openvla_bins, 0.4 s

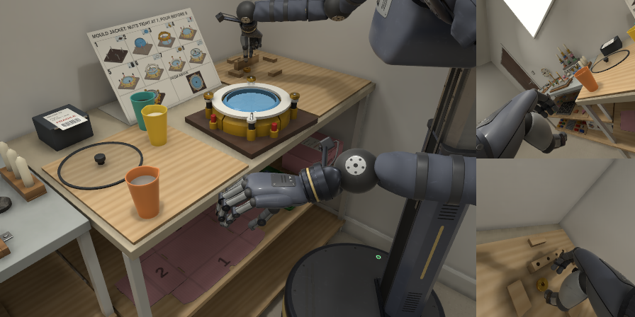R 37 -408 1526, 1 83 56, 19 -55 81, 40, tips 15 19 124, 24 74 125, 6 74 125, -10 40 66, -21 39 59. L 3 107 694, -50 71 49, 87 42 27, 44, tips 15 -18 124, 21 -76 125, 4 -77 125, -12 -77 121, -27 -78 109. Base. Camera 1396, -1 -83 -56

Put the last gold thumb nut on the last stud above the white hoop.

128 153 145 128 128 128 85 128 131 128 127 124 128 128 124 128 128 128 128 128 128 128 128 128 128 128 128 128 116 128 128 128 128 128 128 128 128 128 128 128 128 128 128 128 128 128 128
